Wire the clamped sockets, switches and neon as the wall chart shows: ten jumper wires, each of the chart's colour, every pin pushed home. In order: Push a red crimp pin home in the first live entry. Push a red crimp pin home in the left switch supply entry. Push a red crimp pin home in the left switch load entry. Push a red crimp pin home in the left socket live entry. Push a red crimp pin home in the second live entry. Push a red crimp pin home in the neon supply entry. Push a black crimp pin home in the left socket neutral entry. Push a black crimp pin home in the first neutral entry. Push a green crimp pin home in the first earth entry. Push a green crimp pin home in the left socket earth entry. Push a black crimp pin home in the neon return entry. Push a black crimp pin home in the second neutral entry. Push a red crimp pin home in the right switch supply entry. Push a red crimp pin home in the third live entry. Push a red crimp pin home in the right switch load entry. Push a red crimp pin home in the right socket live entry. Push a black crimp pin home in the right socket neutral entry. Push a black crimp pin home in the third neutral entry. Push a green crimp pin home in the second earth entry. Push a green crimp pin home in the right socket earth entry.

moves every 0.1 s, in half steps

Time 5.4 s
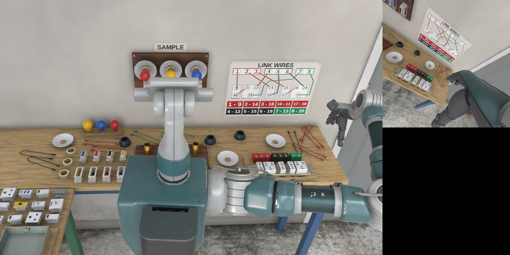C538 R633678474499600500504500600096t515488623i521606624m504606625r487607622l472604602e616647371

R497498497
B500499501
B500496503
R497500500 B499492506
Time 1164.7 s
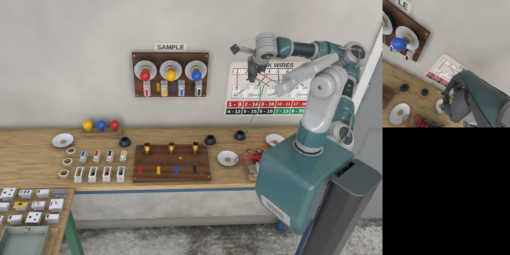C538 R569665536500600500507500600000t516538607i519552609m507546562r490544555l478543550e649631518

B480469490
B476463488
B473459486
B471456485
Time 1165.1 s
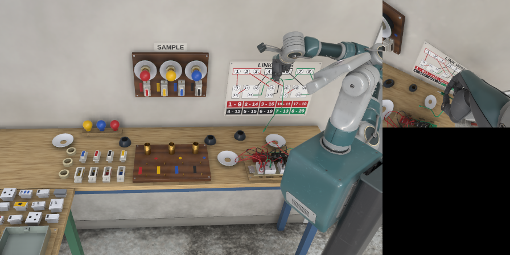C538 R594665538500600500511500599000t516538607i519552609m507546562r490544555l478543550e671631517

B469453485
B468451485
B468451484
B469452484
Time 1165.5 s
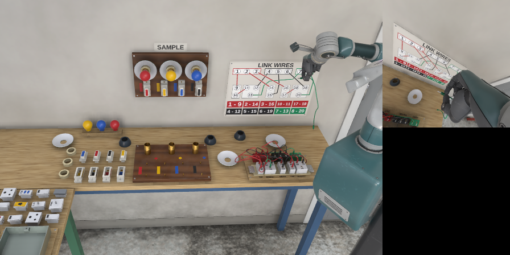C538 R625665540500600500516500599000t516538607i519552609m507546562r490544555l478542550e700631515

B470455485
B472458486
B475463488
B479468489
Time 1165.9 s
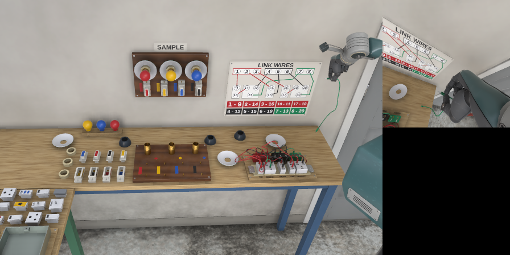C538 R651665540500600500520500598000t516538607i519552609m507546562r490544555l478543550e725630513

B484474492
B488480494
B493488496
hold
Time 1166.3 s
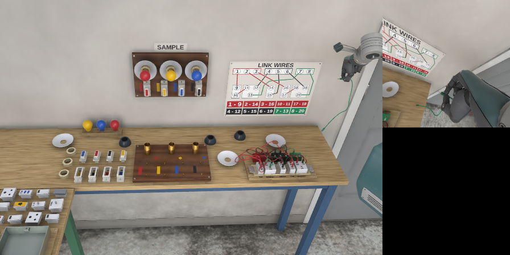C538 R662665540500600500521500598000t516538607i519552609m507546562r490544555l478543550e737630511

hold
hold
hold
hold
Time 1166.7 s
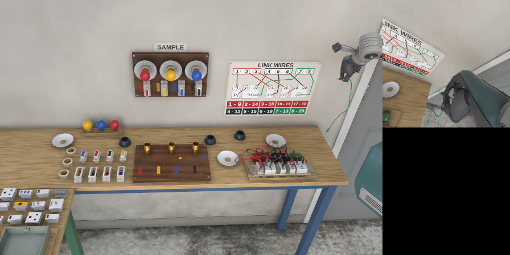C538 R660665540500600500521500598000t516538607i519552609m507546562r490544555l478542550e738631511

hold
hold
hold
hold
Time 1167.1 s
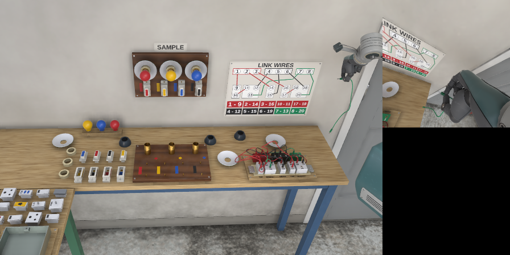C538 R661665540500600500521500598000t516538607i519552609m507546562r490544555l478542550e738631511

hold
hold
hold
hold
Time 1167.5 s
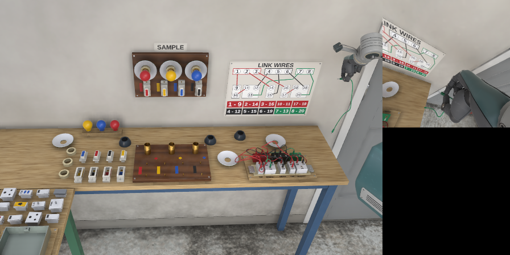C538 R661665540500600500521500598000t516538607i519552609m507546562r490544555l478543550e738631511

hold
hold
hold
hold
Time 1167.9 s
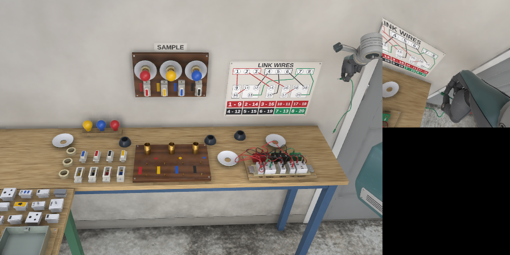C538 R661665540500600500521500598000t516538607i519552609m507546562r490544555l478543550e738631511

hold
hold
hold
hold
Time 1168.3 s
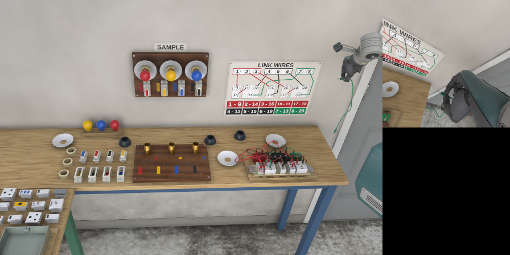C538 R661665540500600500521500598000t516538607i519552609m507546562r490544555l478543550e738631511

hold
hold
hold
hold
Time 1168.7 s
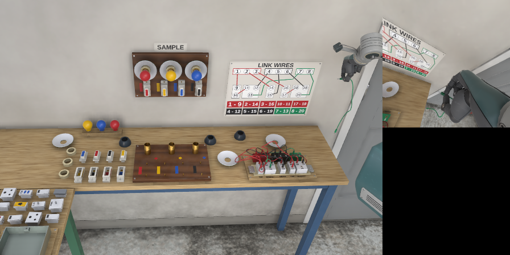C538 R661665540500600500521500598000t516538607i519552609m507546562r490544555l478542550e738631511

hold
hold
hold
hold
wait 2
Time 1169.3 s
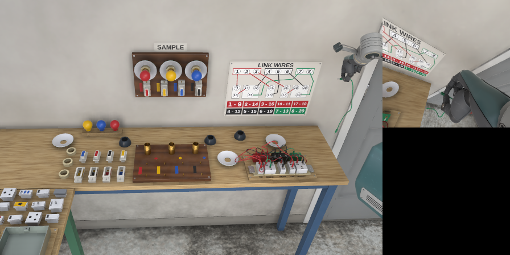C538 R661665540500600500521500598000t516538607i519552609m507546562r490544555l478543550e738631511

hold
hold
hold
hold
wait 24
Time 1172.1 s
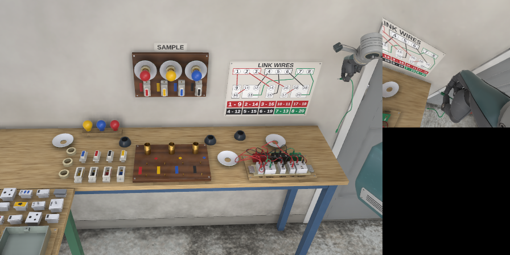C538 R661665540500600500521500598000t516538607i519553609m507546562r490544555l478543550e738631511

hold
hold
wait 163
R497518494500506500500
R493538493500514497500
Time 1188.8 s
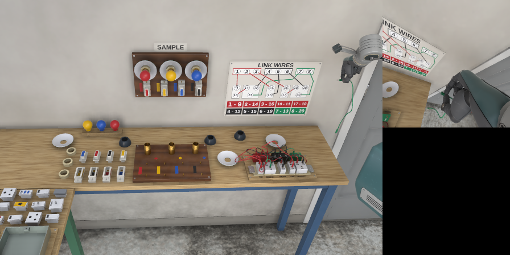C538 R661667540500600500524500597000t516538607i519553609m507546562r490544555l478543550e738631511

R486560492499520496500e473500516
R480574492499526496500e462490516
R477588489497534494500e445478516
R476594490494544492500e425478522
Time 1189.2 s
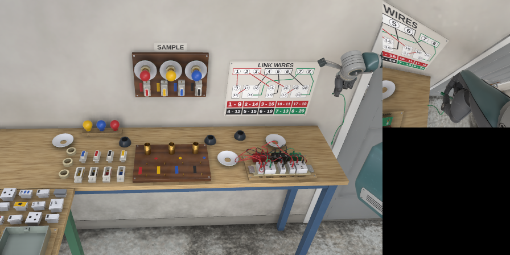C538 R657684539504600498544500590000t516538607i519553609m507546562r490544555l478542550e729629515

R473592493493554490500t503516490i503484488m500499501l500499501e407494532
R472588495491560489500e398512535
R473574493489564486500t504518489i504483487e400506525
R476560493484566487500t504520486i504481484e407510518
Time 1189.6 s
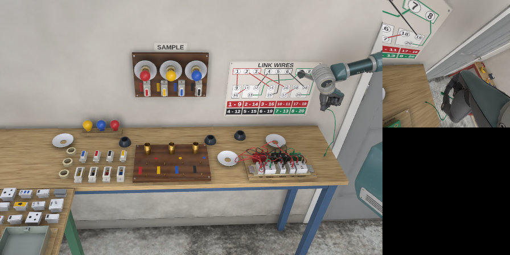C538 R652702537510599487579500562000t517538607i519553609m507545562r490544555l478542551e708628521

R480548492483566489500t504523484i505478482
R486544489479564490500t505525481i506477479
R487542487474564492500t506527479i507475477
R489538486472564495500t506528477i507474475
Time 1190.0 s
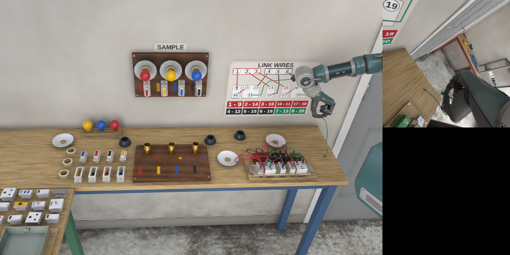C538 R648711535506594467598500518000t516539607i519553609m507545562r490544555l478542551e695635524

R487536485470564499500
R487536485470562502500
R483536483473562504500
R479536482476564507500e514544508
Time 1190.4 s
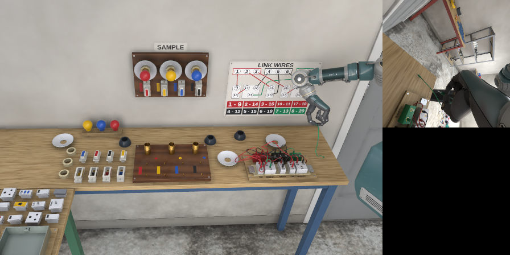C538 R644719531485585450596500472000t516539607i519553609m507545562r490544555l478542551e695647527

R474534480476566510500
R473534479477566511500
R470536479480564514500
R469540478483564517500
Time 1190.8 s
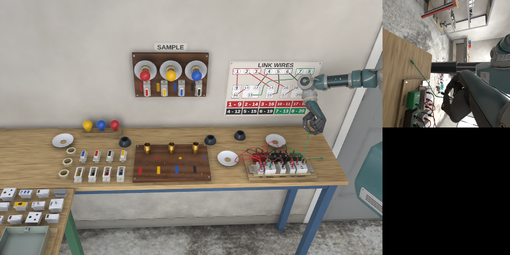C538 R637726527455575452572499431000t516539607i519553609m507545562r490544555l478542551e702656528

R469546478485566521500
R472552480486564523500
R477554483489556523500
R482552485493548521500
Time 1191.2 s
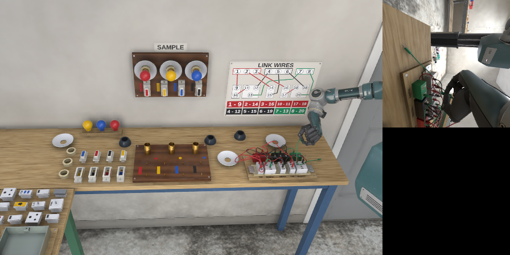C538 R630737525427562471536499407000t516539607i519553609m507545562r490544555l478542551e716666527

R487542487497534517500
R491530492499522513500
R494514494500512508500t506526479i507475477
Rt505523483i506478481m500501499l500501499
